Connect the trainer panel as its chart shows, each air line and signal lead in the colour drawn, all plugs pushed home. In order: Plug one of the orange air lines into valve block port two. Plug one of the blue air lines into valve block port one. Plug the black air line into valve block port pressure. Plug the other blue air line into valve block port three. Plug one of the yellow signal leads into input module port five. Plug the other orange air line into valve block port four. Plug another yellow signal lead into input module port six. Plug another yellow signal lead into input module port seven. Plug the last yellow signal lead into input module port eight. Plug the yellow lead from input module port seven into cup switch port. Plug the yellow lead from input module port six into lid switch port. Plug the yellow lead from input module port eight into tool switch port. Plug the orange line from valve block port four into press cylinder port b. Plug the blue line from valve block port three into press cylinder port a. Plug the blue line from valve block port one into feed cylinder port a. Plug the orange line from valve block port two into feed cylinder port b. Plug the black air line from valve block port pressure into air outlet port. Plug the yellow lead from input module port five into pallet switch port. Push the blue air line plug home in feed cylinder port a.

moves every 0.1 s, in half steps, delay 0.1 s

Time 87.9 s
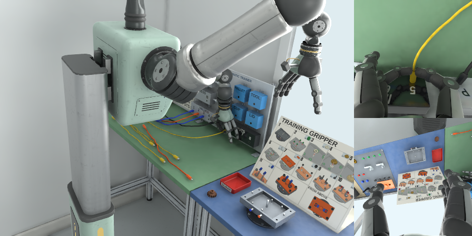C525 R601592494499600500451500587126t500425645i523574647m500574647r477574647e563513430 L573695633512599509441500581003t500513628i523423646m500492631r477423645e499591629

hold
hold
L508496506t500486491i500497498m500523483r500497499
L505496505t500494495i500488493m500511491r500492497
L502494501t500504500i500481489m500496498r500484491
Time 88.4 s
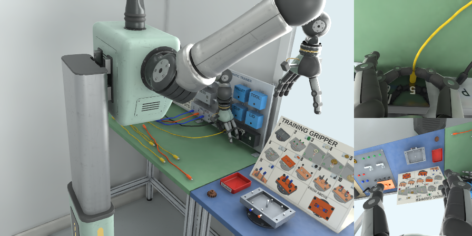C525 R601592494499600500451500587126t500425645i523574647m500574647r477574647e563513430 L573695633512599509441500581003t500513628i523421645m500492631r477422645e498591630

L498490499t500507501i500482489m500490500r500485491
L493474496t500507501i500487491m500489500r500486490
L487460491t500506501i500493494r500490492
L477454477500504500500t500502500i500495495m500497500r500494494
L468456459498508501500e484474519
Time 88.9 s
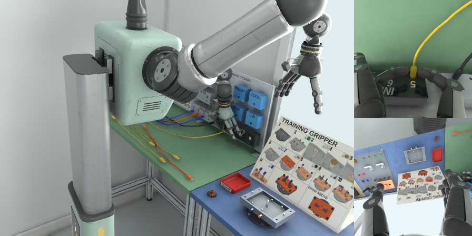C525 R601592494499600500451500587126t500425645i523574647m500574647r477574647e563513430 L572690631513599509441500581021t500520629i523400632m500481630r477403634e495587634

L458468437498514501500i500496496m500501500
L450482420499522502500i500496496
L448492414499530502500i500496496
L449498418497536503500
L451502426497544503500
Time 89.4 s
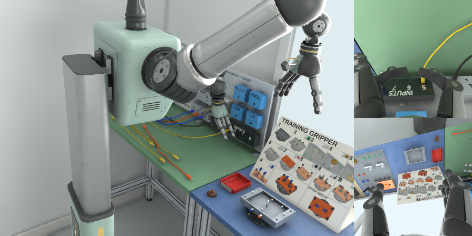C525 R601592494499600500451500587126t500425645i523574647m500574647r477574647e563514430 L559683610513599505462501593020t500520629i523401633m500482630r477403634e489585638

L452506430497550503500
L454508429497552503500i500496496
L455508431497554503500e505500497
L455510431497554503500e511500493
L454512429497554505500i500496496
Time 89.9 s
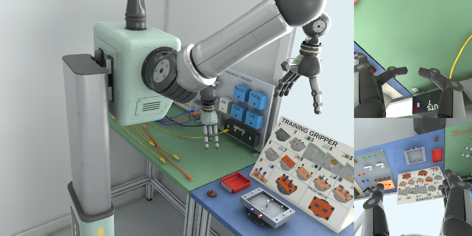C525 R601592494499600500451500587126t500425645i523574647m500574647r477574647e563513430 L548686592511599497507502600020t500520629i523402633m500482630r477403634e488586638

L454514429497554505500
L457512431499554504500
L454514429499554504500
L452514430497552505500i500496496
L455516431497550505500
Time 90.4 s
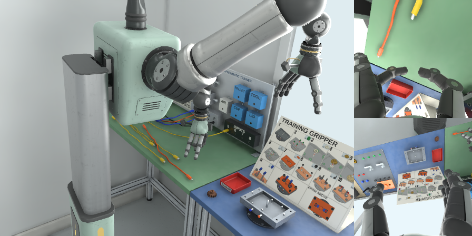C525 R601592494499600500451500587126t500425645i523574647m500574647r477574647e563513430 L536690572504600492555505583020t500520629i523402633m500482630r477403634e495589633

L458522435499546502500e537514467
L462534442501534502500
L466540451501522502500i500496496
L476534465498512501500
L486524479
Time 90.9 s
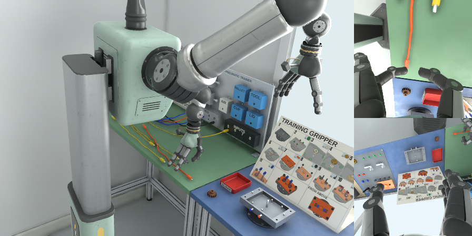C525 R601592493499600500451500587126t500425645i523574647m500574647r477574647e563513430 L526698556498600491579507560020t500520629i523402633m500482630r477403634e502596625

L491512490
L495502497500500500500i500496496
hold
hold
hold
hold
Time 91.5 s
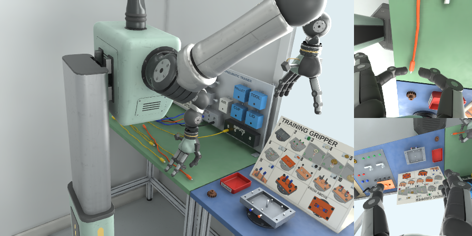C525 R601592494499600500451500587126t500425645i523574647m500574647r477574647e563513430 L525701554498600490580507560020t500520629i523403634m500482630r477404634e502597624

L496500501i500496497
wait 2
L496498501i500496496
hold
Li500496497
L498506501500502500500i500497498
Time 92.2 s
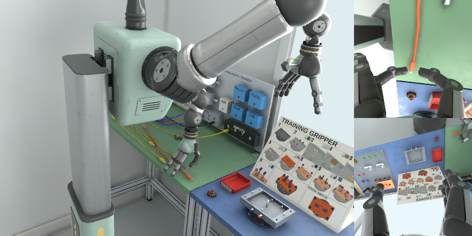C525 R601592494499600500451500587126t500425645i523574647m500574647r477574647e563513430 L524701554498600490580507560020t500520629i523400632m500482630r477404634e502597624

L496520499500504500500i500497497
L495530495
L495534495500502500500i500498498
L495532497500502500500
L496524501499502498500
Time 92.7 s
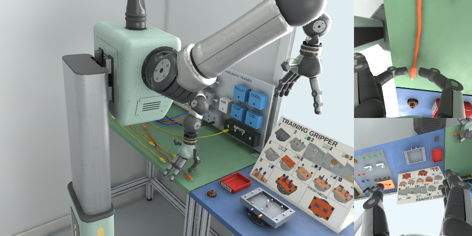C525 R601592494499600500451500587126t500425645i523574647m500574647r477574647e563513430 L524709554498600491581507558020t500520629i523399631m500482630r477404634e502602622

L496518501
L498514501
L498510501
Lt500501502
hold
Lt500501502i500499499m500502500r500494495
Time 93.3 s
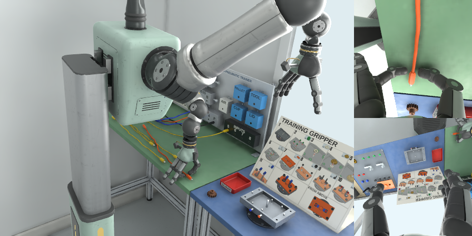C525 R601592494499600500451500587126t500425645i523574647m500574647r477574647e563513430 L524711554499600491582506557019t500519627i523399630m500482630r477404634e501604621

Lt500499501i500501501m500505498r500497497
Lt500495499i500503503m500512495r500499499
Lt500489496i500505504m500519489r500503503
Lt500486494i500506505m500521487r500506505
Lt500487495i500506505m500516491r500506505
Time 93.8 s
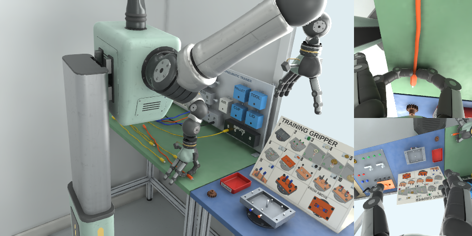C525 R601592494499600500451500587126t500425645i523574647m500574647r477574647e563513430 L524712554499600491582506557002t500513625i523405635m500493625r477405635e501604621

Lt500488495i500507505m500516491r500507505
Lt500487495
Lt500486494m500518489r500503502
Lt500487494i500503502m500517490r500503502
Lt500490495m500515492
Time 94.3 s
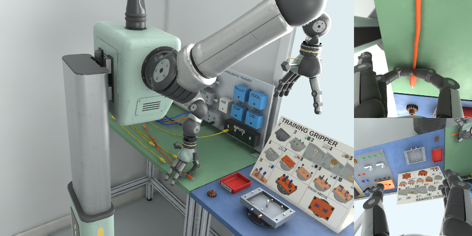C525 R601592494499600500451500587126t500425645i523574647m500574647r477574647e563513430 L524711554499600491582506557001t500511626i523411640m500493627r477411640e501604621

Lt500492497i500501501m500512495r500501500
L493494498t500494498i500499499m500509497r500498499
L495478497t500496500i500496497m500505499
L498464501t500497500i500494495m500502500r500497498
L498458501i500491493m500503499r500494496
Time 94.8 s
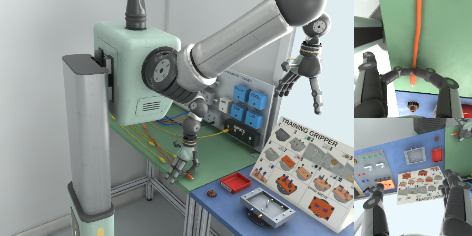C525 R601592494499600500451500587126t500425645i523574647m500574647r477574647e563513430 L524707554499600490582507557001t500511628i523412641m500493629r477409639e501602622

L496468501t500497499
L498484501t500496498m500504498r500494495
hold
hold
L493492514500498500500
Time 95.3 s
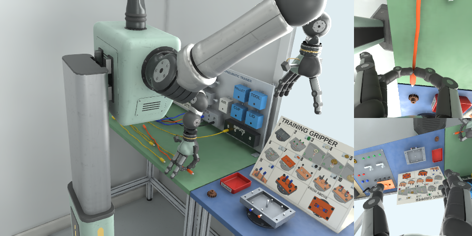C525 R601592494499600500451500587126t500425645i523574647m500574647r477574647e563513430 L523703554498600490582507557001t500511629i523409638m500493630r477408638e502600623

L487482530500496500500
L481468555500492500500e464466545
L475460577500486500500e446454560
L468460591500480500500
L468464598502474499500
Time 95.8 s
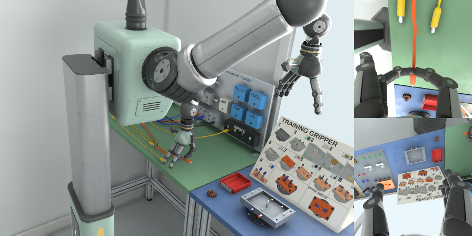C525 R601592494499600500451500587126t500425645i523574647m500574647r477574647e563514430 L518694573500600491573506568001t500511629i523409638m500492630r477408638e489591636

L471468601501470498500
L471472603499466498500
L475476600500464500500
L483480598502462499500e417468524
L499484598504458499500
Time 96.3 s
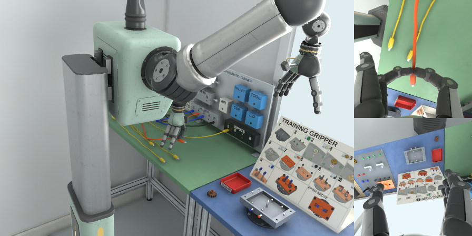C525 R601592494499600500451500587126t500425645i523574647m500574647r477574647e563513430 L512688599504600492550505587001t500511629i523409638m500492630r477408638e461581649

L513488596504454499500
L523490595502450499500
L527490594502448499500
L531492593504450499500
L535494592504450499500
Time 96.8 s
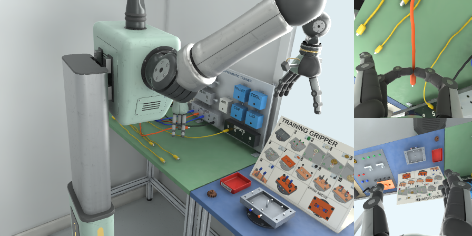C525 R601592494499600500451500587126t500425645i523574647m500574647r477574647e563513430 L519685626507600497505503600001t500511629i523409638m500492630r477408638e452578650

L544498588504450499500
L556500585504452499500e540502496
L561502581504454499500r500495496e558500493
L564506576504456499500i500494496
L554516562504464499500
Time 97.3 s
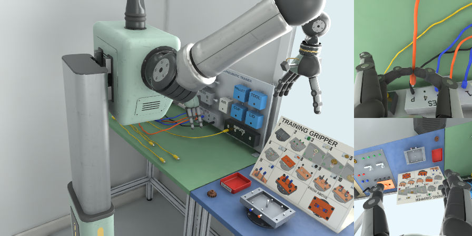C525 R601592494499600500451500587126t500425645i523574647m500574647r477574647e563514430 L535687651508600503457501590001t500511629i523406637m500492630r477407637e463579649

L543526546502472499500r500495496
L533534531502480499500i500497498
L524536519502488499500i500499499
L515528510502492499500i500499499
L510516506502494499500r500496497
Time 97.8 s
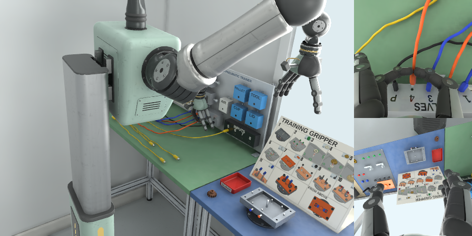C525 R601592494499600500451500587126t500425645i523574647m500574647r477574647e563513430 L543695658507600505444500583001t500511629i523405635m500492630r477406636e474585645

L503506503i500498498
Li500498498r500497498
L498498499
Li500497498
hold
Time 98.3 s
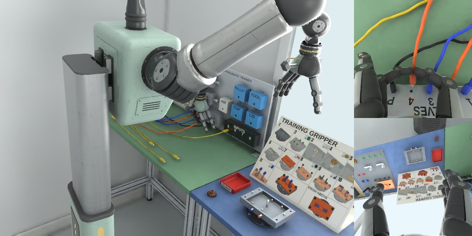C525 R601592494499600500451500587126t500425645i523574647m500574647r477574647e563514430 L543696659507600505444500583001t500511629i523407637m500492630r477403634e475586644

hold
L499498496
hold
hold
hold
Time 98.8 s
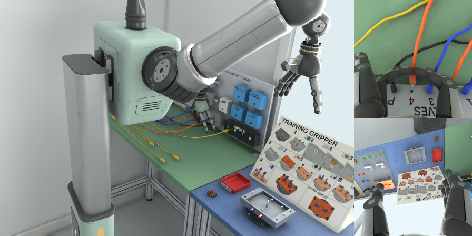C525 R601592494499600500451500587126t500425645i523574647m500574647r477574647e563513430 L543696658507600505444500583001t500511629i523404635m500492630r477403634e475586644

L507494502
L512492505
L514492507
L512496507
L512500507
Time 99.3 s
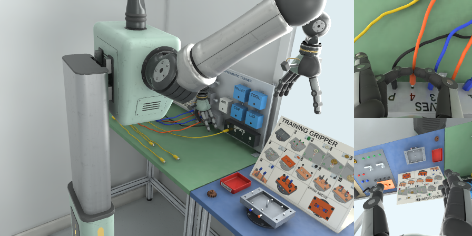C525 R601592494499600500451500587126t500425645i523574647m500574647r477574647e563513430 L547695660507600505444500583001t500511629i523404635m500492630r477403634e478586643

L508504508
L506500507
L507492504r500501500
L509488504503500495500
L510488506i500499499r500501501
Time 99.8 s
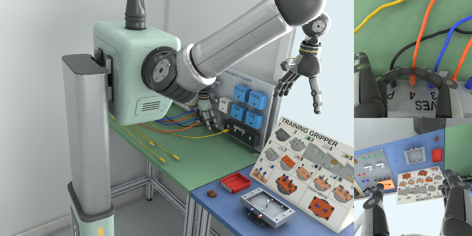C525 R601592494499600500451500587126t500425645i523574647m500574647r477574647e563513430 L548695661508600505444500583001t500511629i523404635m500492630r477404635e480586642

L508490506503500495500m500505497r500502501
Lt500496498m500506497r500503502
Lm500507496r500501501
Lt500495497m500508496r500501501
Lt500494497m500509495
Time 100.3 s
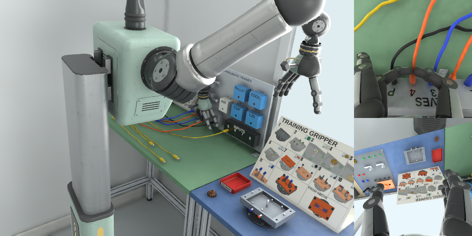C525 R601592494499600500451500587126t500425645i523574647m500574647r477574647e563513430 L548695662509599506444500583001t500510629i523406636m500492630r477405636e479586642

Li500498498r500501500
Lt500493496m500510494r500501500
L508494506501498498500i500498498m500511493r500502501
L508494508504498493500t500492495i500497498m500512492
L511492510506500492500m500513492r500502502
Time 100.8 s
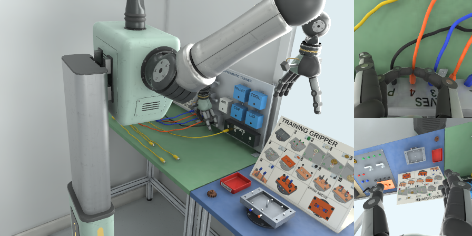C525 R601592494499600500451500587126t500425645i523574647m500574647r477574647e563513430 L548695662510599507444500583001t500510629i523408638m500492630r477408637e478586643

L513492511i500497498m500514492r500502502
L517492510t500491494m500515491r500503502
L517492510m500515490r500502501
Lt500490493i500501500m500516489
L510494508t500489493i500501501m500517489r500502501
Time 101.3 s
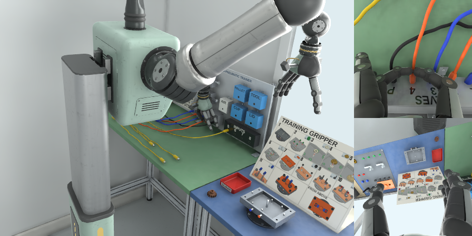C525 R601592494499600500451500587126t500425645i523574647m500574647r477574647e563513430 L549695662512599509444499583000t500510629i523406636m500492630r477411640e478586643

L510496508i500501501
Lt500488492i500504503m500518488r500503502
Li500502501m500519487
Lr500503501
Lt500487491i500501500m500520486r500502501
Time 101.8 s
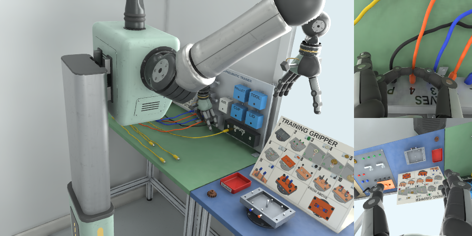C525 R601592494499600500451500587126t500425645i523574647m500574647r477574647e563513430 L549695663512599509444499583000t500510629i523409638m500492630r477415642e478586643

Lt500489492i500499500m500518488r500499500
L508496506t500497496i500495497m500507494r500491495
L505494503t500507500i500490493m500495499r500487491
L500494500t500510501m500490500r500488492
L497484497t500511501m500489501r500490492
L492470492t500507500i500496496m500491501r500493494
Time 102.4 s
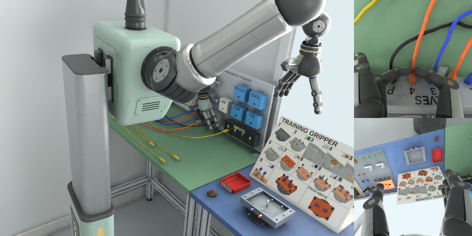C525 R601592494499600500451500587126t500425645i523574647m500574647r477574647e563513430 L550694663513599509444499583011t500516629i523402633m500486630r477403634e476585644

L484460486t500503500m500497501
L477452475500504500500i500496496
L468458457498510501500i500498498m500501500e471472514
L458472437498516501500
L452484422498522501500t500499500
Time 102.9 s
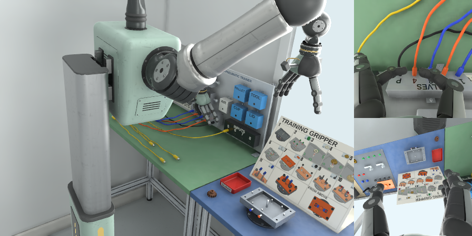C525 R601592494499600500451500587126t500425645i523574647m500574647r477574647e563514430 L544684655513599508448500586021t500520629i523402633m500481631r477398629e466579648

L452492420496530501500i500498498
L455498423497538503500
L458502428497544503500
L461504432497550503500
L464506435497552503500
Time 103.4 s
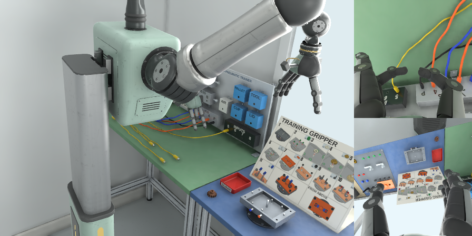C525 R601592494499600500451500587126t500425645i523574647m500574647r477574647e563514430 L532683634513599501481501598020t500520629i523404635m500482631r477397629e457578649

L464506435495552503500e500496500
L464508435495552503500
L465510437497552503500
L465514437499552504500
L467516438499552504500
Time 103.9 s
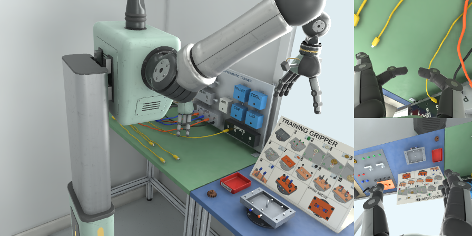C525 R601592494499600500451500587126t500425645i523574647m500574647r477574647e563513430 L522686617508599493530504595020t500520629i523404635m500482631r477397629e458579649

L468518440499550504500
L466522441499548504500
L468524440499546502500e531514492
L469530444499538502500e533514491
L473540451501526502500
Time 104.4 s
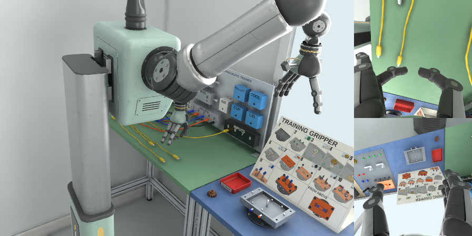C525 R601592494499600500451500587126t500425645i523574647m500574647r477574647e563513430 L513693599501600490572506569020t500520629i523404635m500482631r477397629e465583648

L478540462501516502500
L485530475500508500500
L490516486
hold
L498500499
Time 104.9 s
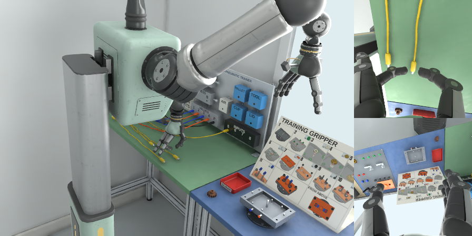C525 R601592494499600500451500587126t500425645i523574647m500574647r477574647e563513430 L509701593499600491577507564020t500520629i523404635m500482631r477397629e468588646

hold
hold
L501512498
L501526496500502500500
L499534496
L499534498
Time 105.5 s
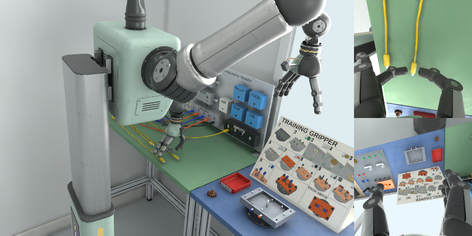C525 R601592494499600500451500587126t500425645i523574647m500574647r477574647e563513430 L510705592499600491577507563020t500520629i523404635m500482631r477397629e470591645

L499528498
L498522499
L498516499
L498512501
L498508499t500501501
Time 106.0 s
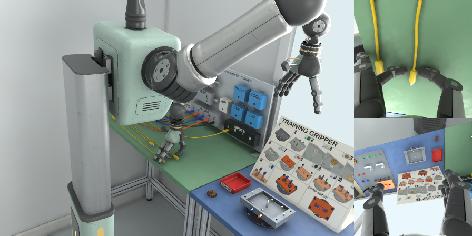C525 R601592494499600500451500587126t500425645i523574647m500574647r477574647e563513430 L510711592499600491577506563019t500518627i523404635m500482631r477397629e471594643

Li500495496
Li500494495
Lt500502503
Lt500501503i500495496m500501501
Lt500498502m500505500
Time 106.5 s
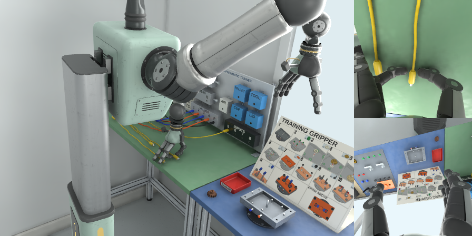C525 R601592494499600500451500587126t500425645i523574647m500574647r477574647e563513430 L510711592499600491577506563018t500518627i523399631m500482630r477397629e471594643

Lt500497502
Lm500505500
Lt500498502m500504501
Lt500498502m500504501
Lt500498502m500504501
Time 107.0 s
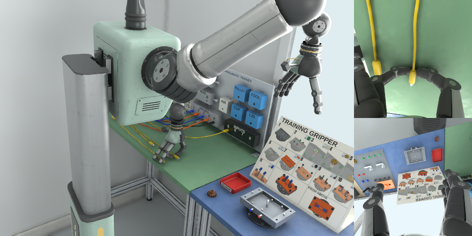C525 R601592494499600500451500587126t500425645i523574647m500574647r477574647e563513430 L510711592500600491577506563009t500515627i523397629m500488630r477397629e471594643

L493506498t500500501i500501501m500504498
Lt500494497i500504504m500513492r500504504
Lt500489493i500506505m500521485r500506505
Lt500487492i500507506m500522484r500506505
Lt500486493i500508506m500522485r500506505
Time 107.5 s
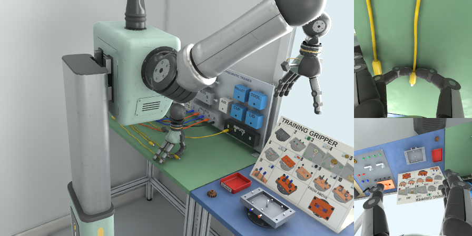C525 R601592494499600500451500587126t500425645i523574647m500574647r477574647e563513430 L510712592500600491577506563004t500513626i523402633m500492629r477402633e471594643

Li500506505m500522484r500506505
Li500507505r500507505
L496500499t500486493r500506504
L496486499
L498468501i500507505m500523484r500506504
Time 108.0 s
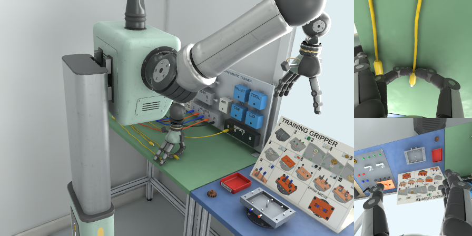C525 R601592494499600500451500587126t500425645i523574647m500574647r477574647e563514430 L510711592499600490577507563003t500513626i523406637m500492629r477409639e471594643

L498460501t500487493i500506504m500522485r500506504
L498462499t500490496i500505503m500517490r500506504
L498476499t500494498i500503502m500512494
L500490500r500501500
Lt500493497r500498498
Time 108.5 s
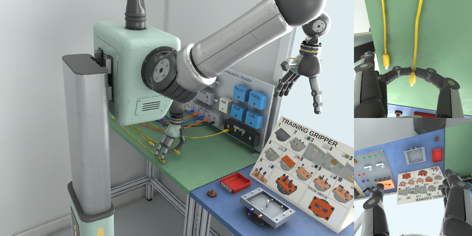C525 R601592494499600500451500587126t500425645i523574647m500574647r477574647e563513430 L510703592499600491577507563004t500513628i523414642m500491631r477416643e469590645

Li500498499m500513492r500498498
Lr500502501
Lr500505502
L502492501500496500500
L514480505500490500500e509484502
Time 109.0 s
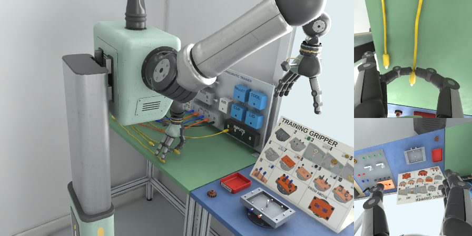C525 R601592494499600500451500587126t500425645i523574647m500574647r477574647e563513430 L510703592499600491577507563004t500513628i523413641m500491631r477419644e469590645

L534464510499478498500r500503501
L554448515499466498500
L567446519501456498500
L574452522501448498500t500492496i500498499m500514491
L576460521501444498500t500490495m500517489
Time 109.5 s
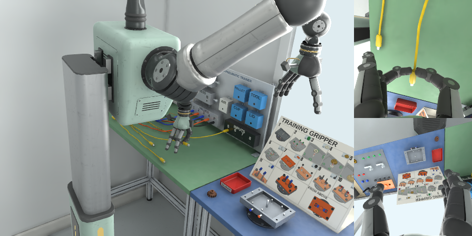C525 R601592494499600500451500587126t500425645i523574647m500574647r477574647e563513430 L524692596504600491555505584004t500513628i523413641m500491631r477422645e473584645

L578468521503446497500t500489493m500519487
L578478523503446497500t500487492m500521485e545492484
L579490525503444497500t500486491m500523483
L580496530503444497500t500485490m500525480
L579500533503446497500m500525481
